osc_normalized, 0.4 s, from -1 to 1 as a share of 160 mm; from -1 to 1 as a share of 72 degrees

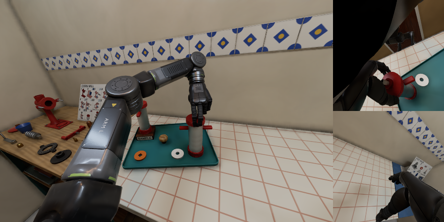R 527 -221 1139, -1 0 -100, 100 0 -1, 96, tips 15 -12 123, 21 106 124, 4 106 125, -13 107 122, -28 104 102. L 492 311 1041, 0 0 -100, 72 69 0, 67, tips 15 -1 125, 24 -83 125, 7 -84 125, -10 -43 56, -22 -42 51. Head 47 21. Camera 136 66 1303, 58 68 -45, 72 -69 -11

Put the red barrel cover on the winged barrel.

[0.001, 0.003, 0.000, 0.000, 0.000, 0.000, -1.00, 0.000, 0.000, 0.000, 0.000, 0.000, 0.000, 0.000, 0.000, 0.000, 0.000, 0.000, 0.000, 0.000, 0.000, 0.000, 0.002, 0.000, 0.036, 0.000, 0.000, 0.000, -0.11, -0.012, 0.198, 0.038, 0.005, -0.089, 0.013, 0.006, -0.085, 0.024, 0.000, 0.000, 0.000, 0.000, 0.000, 0.000, 0.000, 0.000]
